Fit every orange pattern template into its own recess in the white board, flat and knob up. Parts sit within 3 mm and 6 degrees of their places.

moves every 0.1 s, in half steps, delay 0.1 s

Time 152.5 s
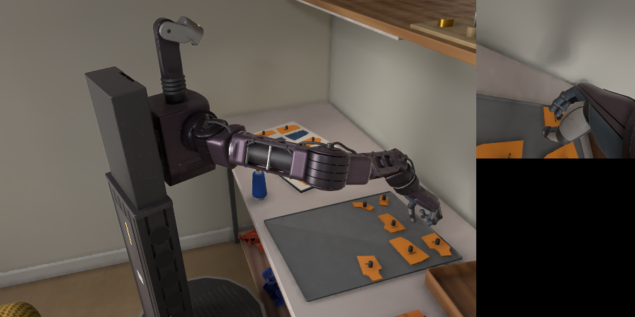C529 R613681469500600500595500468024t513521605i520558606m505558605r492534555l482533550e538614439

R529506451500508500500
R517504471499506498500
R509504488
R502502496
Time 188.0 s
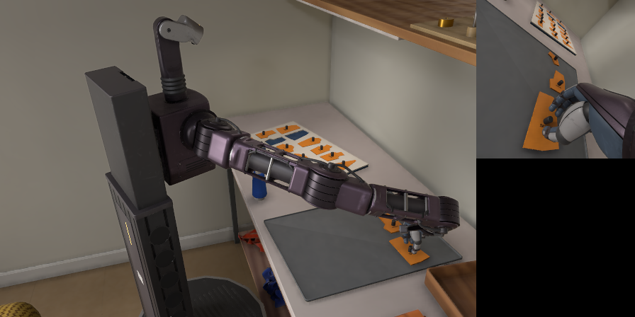C529 R599688454500600500503500600024t512521604i520558605m505558605r491534555l482533550e538626439

R497506502
R497502502t500504500i500496500m500496500
Rt500504500i500496500m500496500
R498500501i500496500
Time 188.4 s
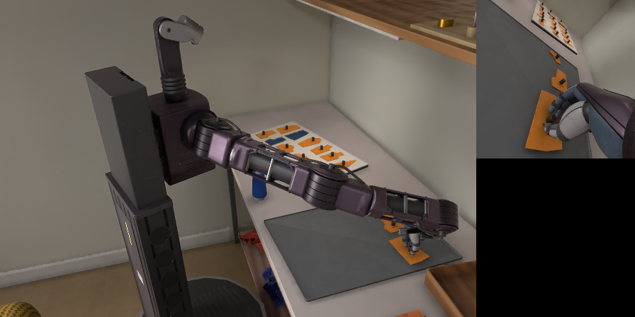C529 R599689454500600500503500600014t513526604i520553605m506553605r491534555l482533550e538627440

Rt500504500i500496500m500496500
Rt500504500i500496500m500496500
Rt500504500i500496500m500496500
Rt500499500i500495500m499500500
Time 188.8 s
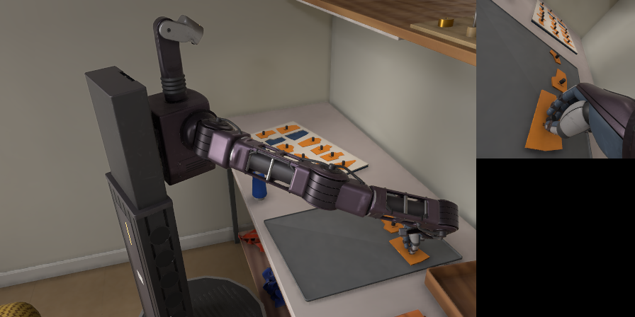C529 R599690454500600500503500600006t513530605i520549605m506549605r491534555l482533550e538627440

R498496501t500503499i499499500m499499500
R498488501t501508497i499498498m499497498r500500498l500500498
R497478502i499499499m500497499
R497460502t501506498m500498499r500500497
